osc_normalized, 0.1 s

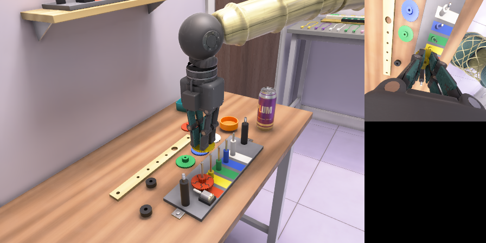R 667 64 130, 0 0 -100, -99 -15 0, 13. Camera 294 456 488, 65 -57 -50, -69 -72 -6

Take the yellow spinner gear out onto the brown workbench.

[0.103, 0.074, -0.006, 0.000, 0.000, 0.000, 1.00]
